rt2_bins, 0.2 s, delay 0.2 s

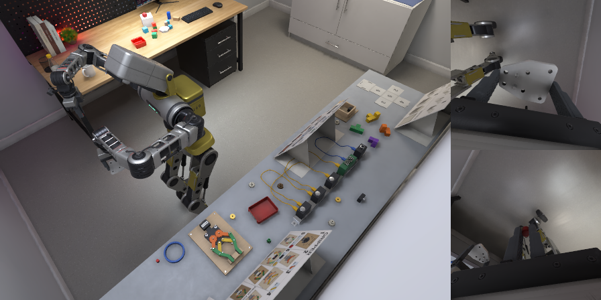R 372 -260 348, 0 0 -100, -52 -85 0, 12. L 367 12 203, 0 0 -100, 96 -29 0, 87. Base. Camera 479 996 1303, -38 -50 -78, -76 65 -5

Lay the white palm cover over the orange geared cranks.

0 128 129 128 128 128 128 255 128 128 128 128 128 128 77 137 128 146
